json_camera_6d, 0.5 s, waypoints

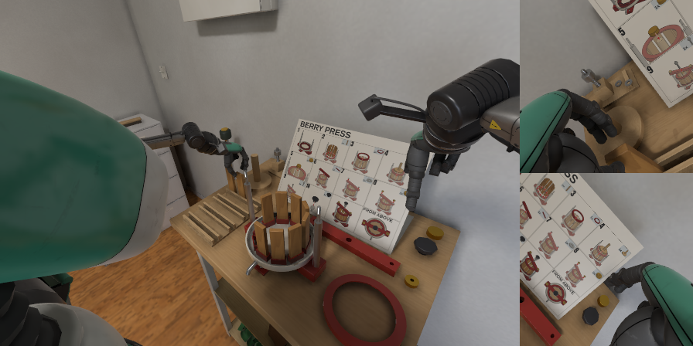R 286 22 444, 9 83 55, 48 -52 71, 96, tips 15 -12 123, 23 106 124, 6 106 125, -10 40 66, -21 39 60. L -74 -10 837, 18 77 61, -67 55 -50, 27, tips 15 -26 124, 24 -68 125, 7 -68 125, -10 -40 66, -22 -39 59. Base. Camera 580, -10 -83 -54
{"right": {"position": [0.286, 0.022, 0.444], "rotation": [-0.873, -0.195, 0.448, 0.479, -0.518, 0.708], "gripper": 0.096, "thumb": [0.015, -0.012, 0.123], "index": [0.023, 0.106, 0.124], "middle": [0.006, 0.106, 0.125], "ring": [-0.010, 0.040, 0.066], "little": [-0.021, 0.039, 0.060]}, "left": {"position": [-0.074, -0.010, 0.837], "rotation": [0.717, 0.322, -0.618, -0.674, 0.548, -0.496], "gripper": 0.027, "thumb": [0.015, -0.026, 0.124], "index": [0.024, -0.068, 0.125], "middle": [0.007, -0.068, 0.125], "ring": [-0.010, -0.040, 0.066], "little": [-0.022, -0.039, 0.059]}, "base": [0.000, 0.000, 0.000]}

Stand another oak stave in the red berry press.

{"right": {"position": [0.286, 0.022, 0.443], "rotation": [-0.873, -0.195, 0.448, 0.479, -0.518, 0.708], "gripper": 0.096, "thumb": [0.015, -0.012, 0.123], "index": [0.023, 0.106, 0.124], "middle": [0.006, 0.106, 0.125], "ring": [-0.010, 0.040, 0.066], "little": [-0.021, 0.039, 0.060]}, "left": {"position": [-0.073, 0.005, 0.847], "rotation": [0.717, 0.322, -0.618, -0.673, 0.549, -0.495], "gripper": 0.010, "thumb": [0.015, -0.035, 0.124], "index": [0.024, -0.058, 0.125], "middle": [0.007, -0.058, 0.125], "ring": [-0.010, -0.040, 0.066], "little": [-0.021, -0.039, 0.059]}, "base": [0.000, 0.000, 0.000]}
